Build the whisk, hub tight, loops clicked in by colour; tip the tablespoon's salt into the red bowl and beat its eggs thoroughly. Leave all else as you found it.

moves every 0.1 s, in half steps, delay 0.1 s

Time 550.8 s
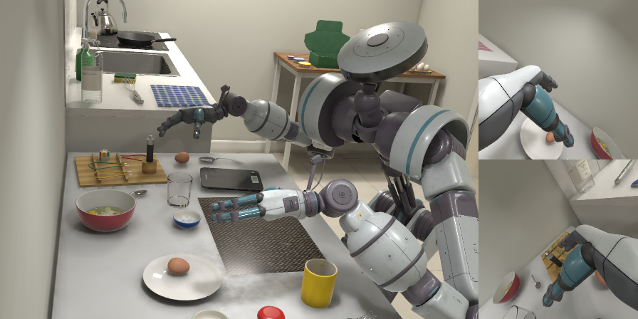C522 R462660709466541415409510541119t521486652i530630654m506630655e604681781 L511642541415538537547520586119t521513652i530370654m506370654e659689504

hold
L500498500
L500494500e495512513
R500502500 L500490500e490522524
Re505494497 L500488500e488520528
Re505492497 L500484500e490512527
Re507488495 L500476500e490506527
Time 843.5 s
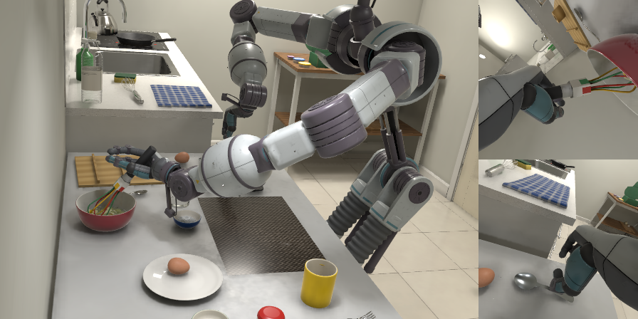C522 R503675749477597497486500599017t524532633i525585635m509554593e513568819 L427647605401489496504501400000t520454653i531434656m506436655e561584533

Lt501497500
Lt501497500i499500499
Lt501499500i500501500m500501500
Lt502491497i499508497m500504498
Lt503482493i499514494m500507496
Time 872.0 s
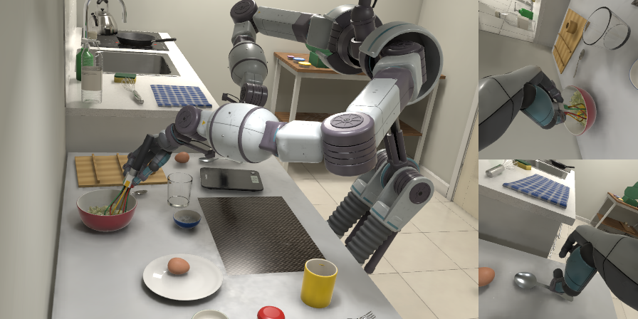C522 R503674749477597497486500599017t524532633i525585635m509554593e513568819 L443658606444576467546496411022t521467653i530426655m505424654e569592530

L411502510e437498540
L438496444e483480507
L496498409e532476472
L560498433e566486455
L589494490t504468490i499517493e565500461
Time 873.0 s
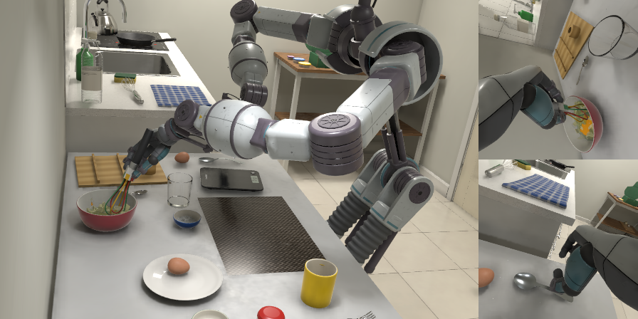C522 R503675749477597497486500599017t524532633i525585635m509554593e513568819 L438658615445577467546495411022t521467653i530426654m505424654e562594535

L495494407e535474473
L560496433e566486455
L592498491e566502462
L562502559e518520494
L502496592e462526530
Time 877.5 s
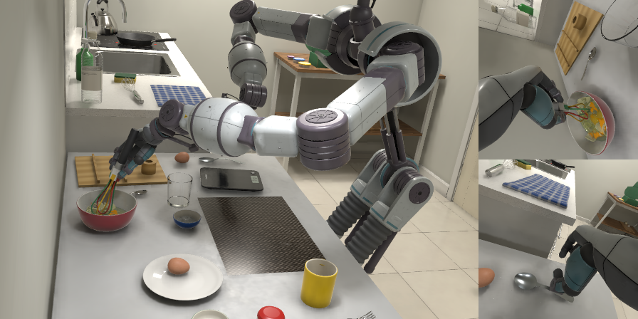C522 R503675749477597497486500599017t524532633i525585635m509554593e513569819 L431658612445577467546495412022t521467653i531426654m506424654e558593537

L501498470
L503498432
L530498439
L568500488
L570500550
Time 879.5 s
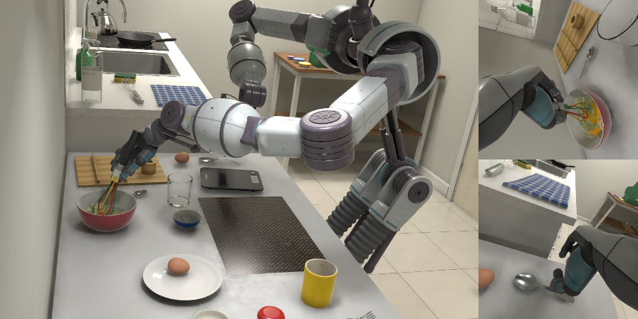C522 R502675749478597497486500599017t524532633i525585635m509554593e513568819 L433658606446577466546494412022t523467653i531426654m506424654e562592534

L545500539e513506493
L501500600e456524531
L455502599e426524551
L427500552e431508547
L451500473e478490511
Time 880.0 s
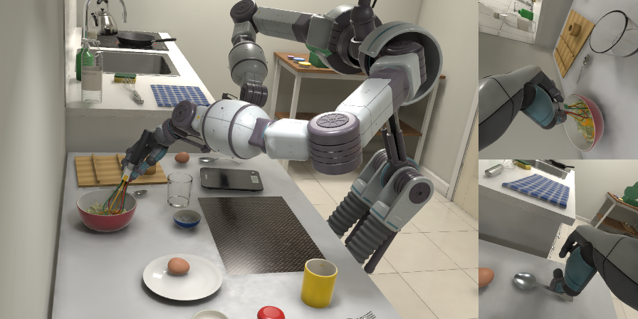C522 R503675749477597497486500599017t524532633i525585635m509554593e513568819 L437658615445577467546495411022t523467653i531426654m506424654e561594535

L504498413e538478468
L557496405e578478444
L586496446
L556498516
L496502574
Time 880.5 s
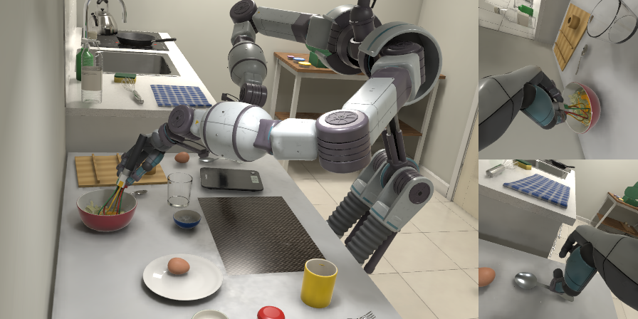C522 R503675748477597497486500599017t524532633i525585635m509554593e513568819 L441658601445577467546495412022t522467653i531426654m506424654e569591530

L436504585
L401502551e413504557
L432498487e459486525
L496496436e522478479
L566498428
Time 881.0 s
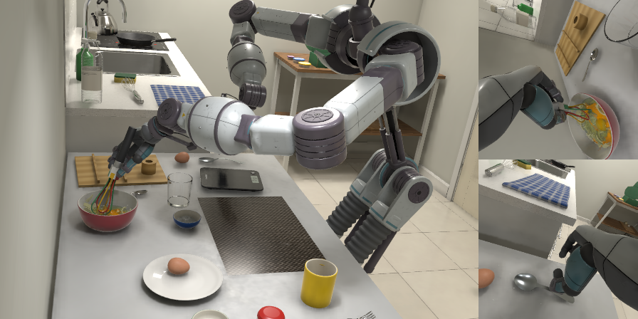C522 R502675749478597497486500599017t524532633i525585635m509554593e513568819 L429658613446577466546494412022t522467653i531426654m506423654e556593538

L606496459
L579498515
L515500558
L438500561
L388504526e414494552
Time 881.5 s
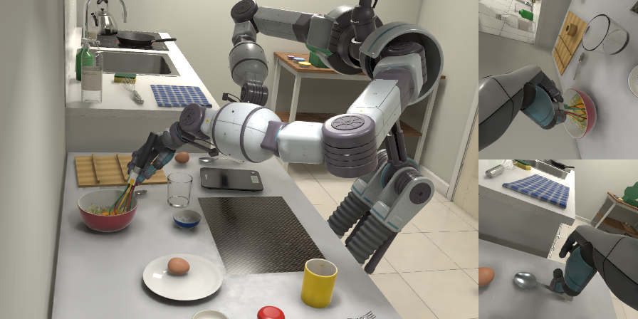C522 R503674749477597497486500599017t524532633i525585635m509554593e513568819 L444658608445576467546496411022t522467653i531426654m506423654e569593531

L410500478e448482530
L474496443
L552498448
L607498485
L595498533
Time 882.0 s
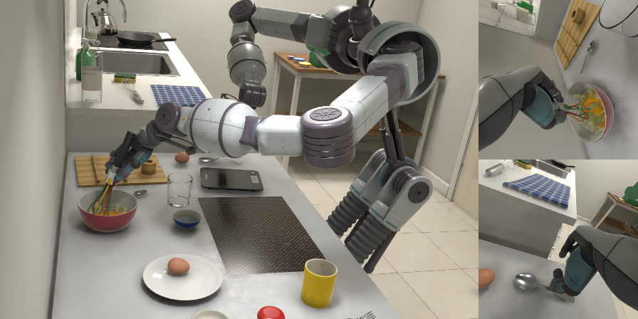C522 R502675749478597497486500599017t524532633i525585635m509554593e513568819 L432658604446577467547495412022t522467653i531426654m506423654e562591534

L540498563
L462500550e452506529
L403504505e432490539
L406500479
L455500485
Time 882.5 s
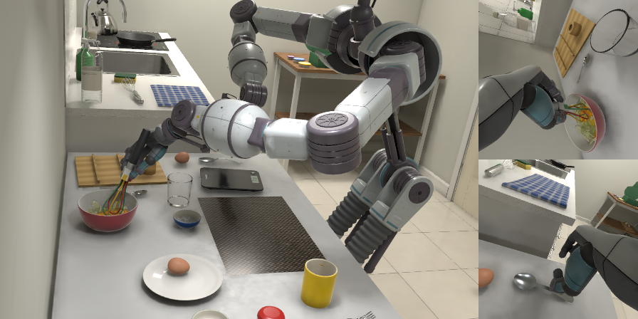C522 R503675749477597497486500599017t524532633i525585635m509554593e513568819 L435658612445577466546495412022t522467653i531426654m506423654e561594535

hold
L504494499
hold
hold
hold
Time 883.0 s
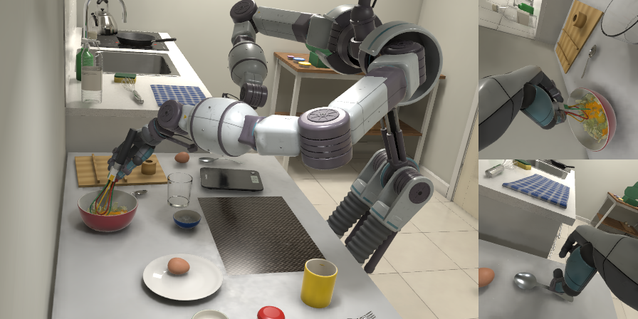C522 R503675749477597497486500599017t524532633i525585635m509554593e513568819 L430658610445577467546495412022t522467653i531426654m506423654e558593537

L497502502
L498500501
hold
hold
hold
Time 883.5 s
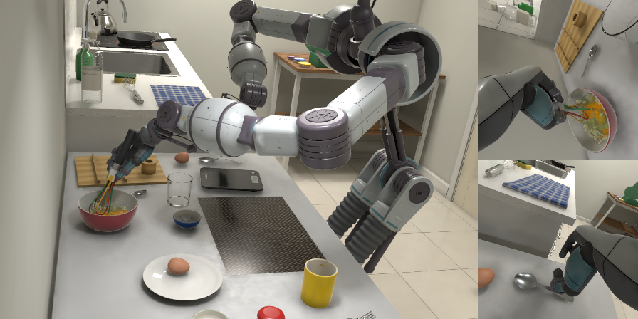C522 R503675749477597497486500599017t524532633i525585635m509554593e513568819 L429658610445577467546495412022t522467653i531426654m506423654e558593537

hold
hold
hold
hold
L508500467
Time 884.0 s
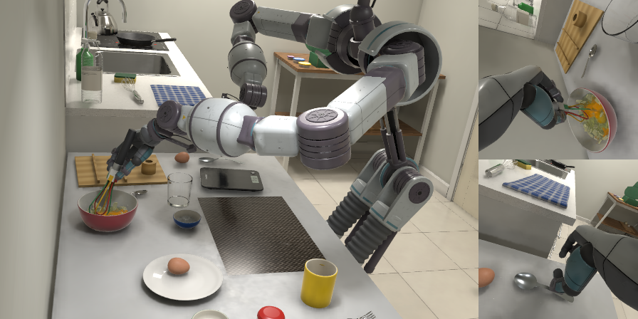C522 R503675749477597497486500599017t524532633i525585635m509554593e513568819 L429658610445577467546495412022t522467653i531426654m506423654e558593537

L523500439
L563498450
L591498494
L565500557e517512493
L505500597
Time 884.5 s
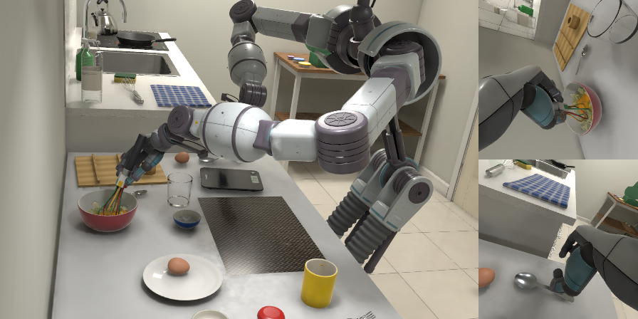C522 R503675749477597497486500599017t524532633i525585635m509554593e513568819 L441658603445577467546495412022t522467653i531426654m506423654e569592530

L433502575
L395504511
L426500435
L494496396e537468466
L569496421e575478446
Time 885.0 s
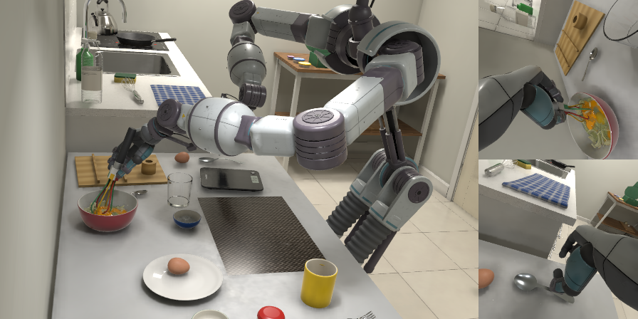C522 R502675750478597497486500599017t524532633i525585635m509554593e513568819 L428659611446577467546494412022t522467653i531426654m506423654e557593538

L604496487
L569500566
L504502603
L431502576
L397502510e427490545
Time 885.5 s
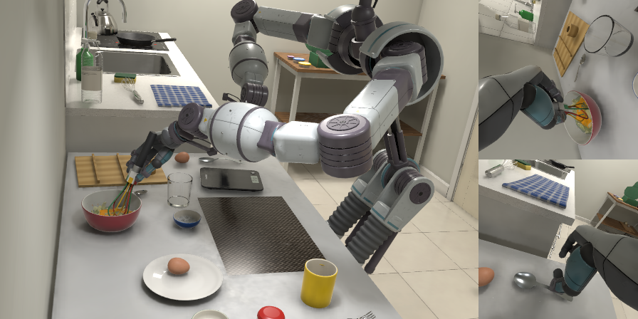C522 R503675749477597497486500599017t524532633i525585635m509554593e513568819 L443658612444576467546495411022t522467653i531426654m506423654e566595533

L429498435
L494496396t504470490m500516492
L568500420
L601500487
L568500564e520516493
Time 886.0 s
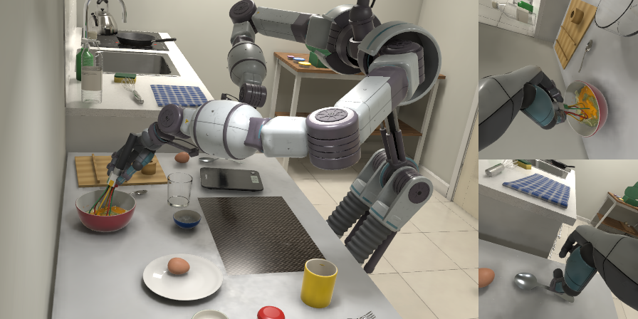C522 R503675749477597497486500599017t524532633i525585635m509554593e513568819 L434658601445577467547495412022t522467653i531426654m505424654e565591532

L506500604e456522531
L434502577
L400504512
L431500434
L494502396
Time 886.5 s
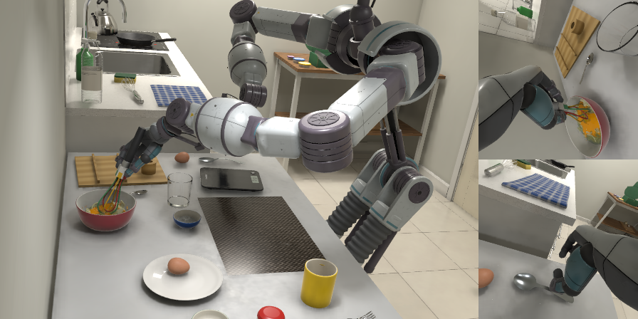C522 R502675750477597497486500599017t524532633i525585635m509554593e513568819 L432658615445576466547494412021t522467653i530426654m505424654e558594538

L566504421e575482446
L601502487e573496455
L569498566e521516492
L506498604t501468490e459528532
L434500577e423516550
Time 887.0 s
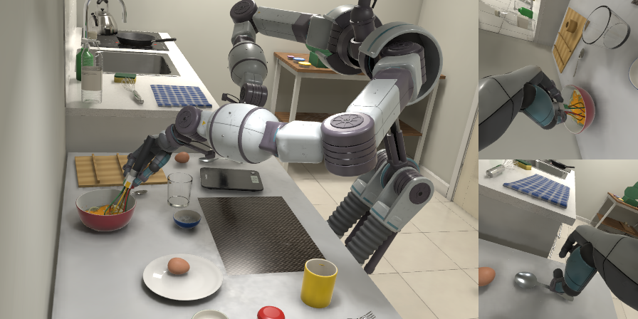C522 R503674748477597497486500599017t524532633i525585635m509554593e513568819 L444658605445577467547495412021t523467653i530426654m505425653e569592530

L398502512e429496546
L430500437e482478506
L496498397e540472467
L569500421
L604496487
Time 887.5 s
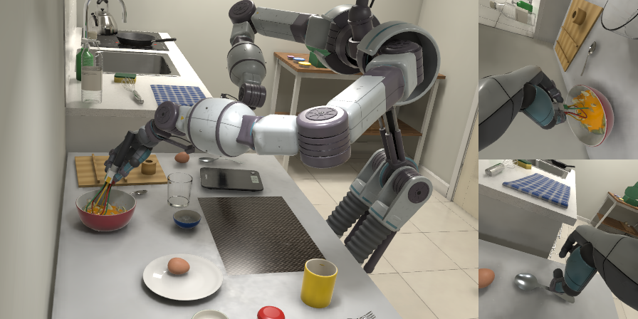C522 R502675749478597497486500599017t524532633i525585635m509554593e513569819 L430659605446577466547494412022t522468653i530427654m505425653e560591535

L572502566
L504500605
L433502578e421512551
L398502512
L431498434
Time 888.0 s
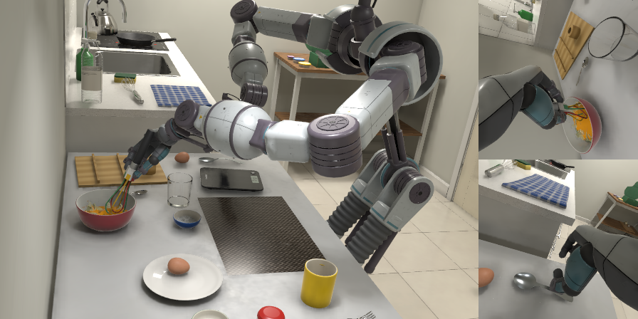C522 R503675749477597497486500599017t524532633i525585635m509554593e513568819 L438659616445577467546495411022t522468653i530427654m505424653e561595536

L496498395
L568500420
L601500487e573498455
L569500566
L507500603
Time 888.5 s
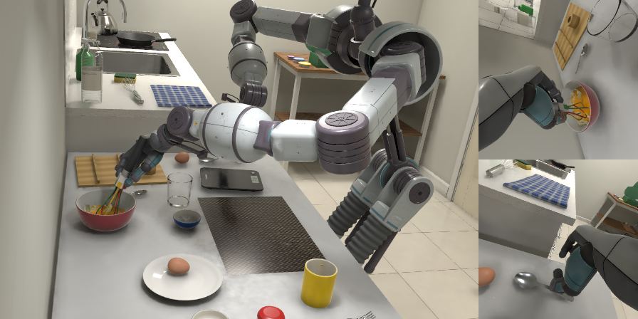C522 R503675748477597497486500599017t524532633i525585635m509554593e513568819 L441658602445577467546495412022t522468653i530427654m505425653e569591530

L442500571
L413502508
L435500478
hold
hold
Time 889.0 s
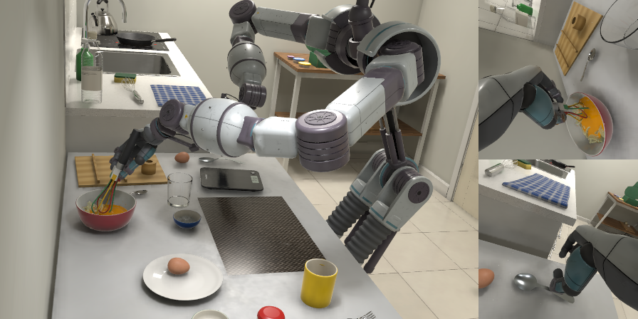C522 R502675749478597497486500599017t524532633i525585635m509554593e513568819 L430659613446577466547494412022t522468653i530427654m505425653e558594538

hold
L500500503
hold
hold
hold
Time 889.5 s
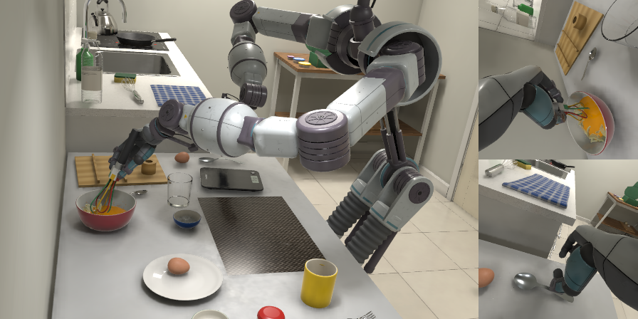C522 R503675749477597497486500599017t524532633i525585635m509554593e513568819 L430659612445577467546495412022t522468653i530427654m505425653e558594538

hold
Lt501467489i499515494m502513494
hold
hold
hold
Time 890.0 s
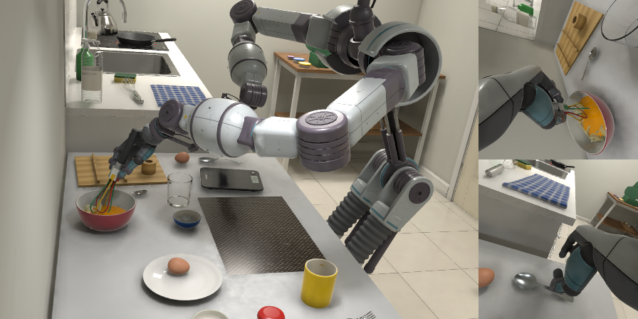C522 R503675749477597497486500599017t524532633i525585635m509554593e513568819 L430658612445577467546495412022t521468653i531427654m506424653e558594538

hold
hold
hold
hold
hold
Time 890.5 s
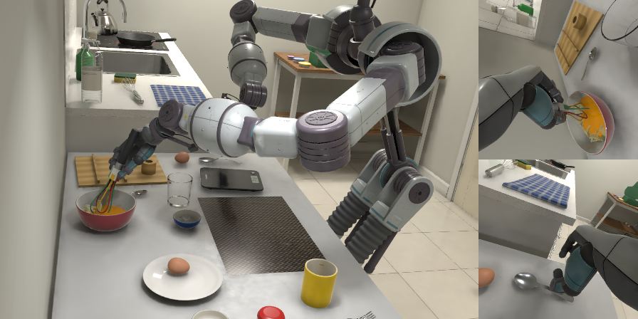C522 R503675749477597497486500599017t524532633i525585635m509554593e513568819 L430658612445577467546495412022t521468653i531427654m506424653e558594538

hold
hold
hold
hold
hold
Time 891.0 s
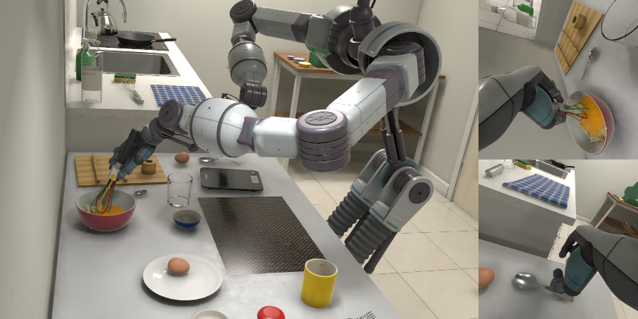C522 R503675749477597497486500599017t524532633i525585635m509554593e513568819 L430658612445577467546495412022t521468653i531427654m506424653e558594538

hold
hold
hold
hold
hold
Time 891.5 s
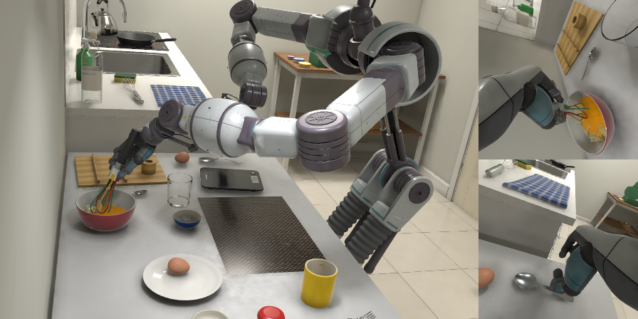C522 R503675749477597497486500599017t524532633i525585635m509554593e513568819 L430658612445577467546495412022t521468653i531427654m506424653e558594538

hold
hold
hold
hold
L500498493
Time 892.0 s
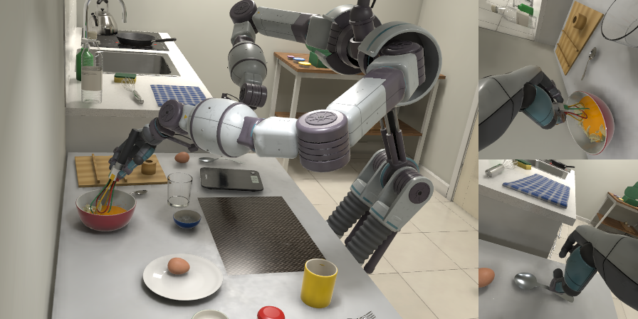C522 R503675749477597497486500599017t524532633i525585635m509554593e513568819 L430658612445577467546495412022t521468653i531427654m506424653e558594538

L498498462e512482486
L505500435e529476475
L548500453e550486464
L586500500
L573498554
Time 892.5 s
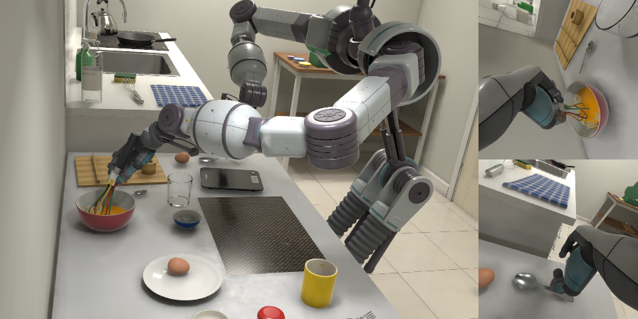C522 R502675749477597497486500599017t524532633i525585635m509554593e513568819 L434659604445577467547495412022t521468653i531427654m506424653e564591533

L525496576t503467489m501513495
L457500546
L412504487
L423500427e482470506
L473498404e518466480
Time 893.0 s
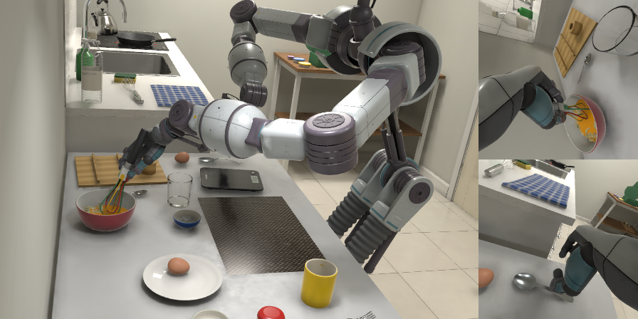C522 R503675749477597497486500599017t524532633i525585635m509554593e513569819 L434659612445577466546494412022t521467653i531427654m506424654e560595536

L536494440
L576500510
L560500577
L518498608
L465500572e446514538
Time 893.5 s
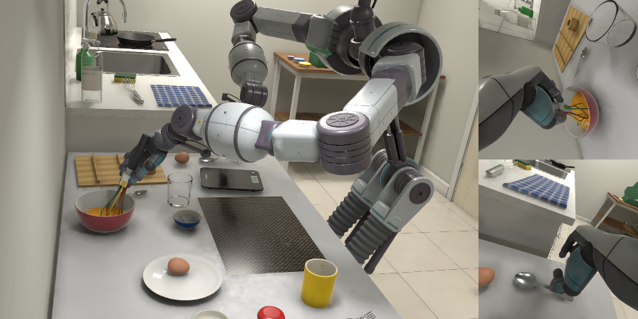C522 R503675749477597497486500599018t524532633i525585635m509554593e513569819 L441658606445577467546495412022t522467653i531426654m506424654e567593532

L434500500e457490526
L452500426e500472493
L496500387
L543496415
L566496485
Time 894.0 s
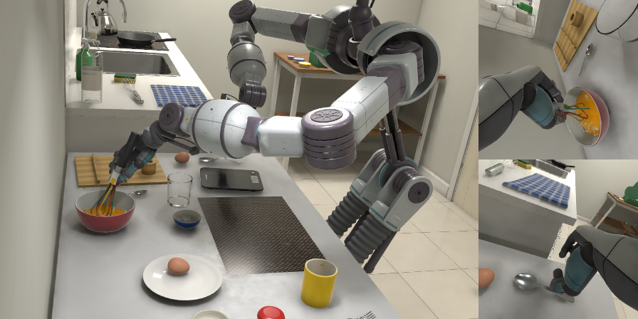C522 R502675749478597497486500599017t524532633i525585635m509554593e513568819 L432659604446577466547494412022t522467653i531426654m506424654e563591534

L539502565
L491502607e446526538
L444502587e423514550
L427500528
L463500448
